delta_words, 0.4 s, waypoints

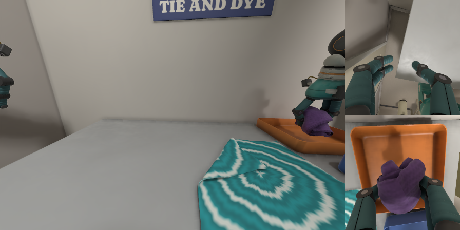R 473 138 374, 10 98 19, 99 -8 -11, 19, tips 0 -23 145, 12 14 146, -12 12 146. L -414 45 251, -1 100 -1, 100 1 8, 40, tips 0 29 146, 12 -28 146, -12 -28 147. Base. Head 6 17. Camera 206, 0 29 96, 100 0 0

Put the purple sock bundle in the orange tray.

R left 1 down 36 away 1 tipaway 0 close 14t500510497i500492498m500493498 L right 0 tipaway 0 open 1t500500500i500500500m500500500 B500500500
